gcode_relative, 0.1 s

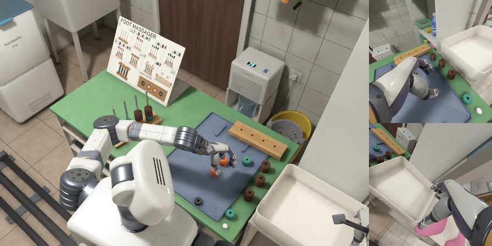R 355 -518 272, 0 0 -100, 100 0 0, 96, tips 15 -12 123, 21 106 124, 4 106 125, -13 107 122, -28 104 102. L 466 -85 129, -18 -46 -87, -93 36 0, 49, tips 15 -15 124, 24 -78 125, 6 -79 125, -10 -40 66, -21 -39 59. Base. Camera -203 -269 1186, 57 31 -76, 48 -88 0

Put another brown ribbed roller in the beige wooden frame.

T2 G91 G1 X-0.5 Y-22.8 Z-7.4 A-0.3 B0.2 C-0.2 S49.4
